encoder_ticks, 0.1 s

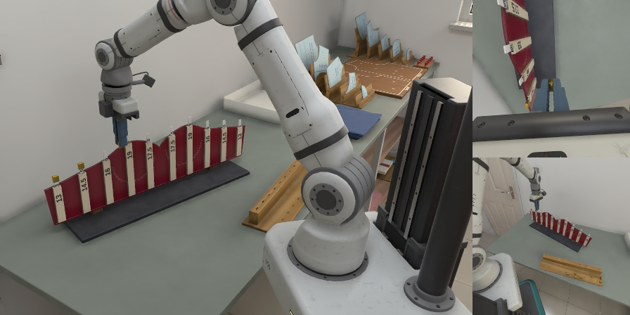R joints 48 32 91 0 57 -77, 450 -425 252, 0 0 -100, -48 87 0, 6. Torso joints 532. Base. Camera 461 682 768, -25 -85 -46, -97 26 4
2589,2410,3078,2048,2702,1177,6,532,0,0,2048

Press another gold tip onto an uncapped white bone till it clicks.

2585,2456,2992,2053,2739,1196,0,532,0,0,2048
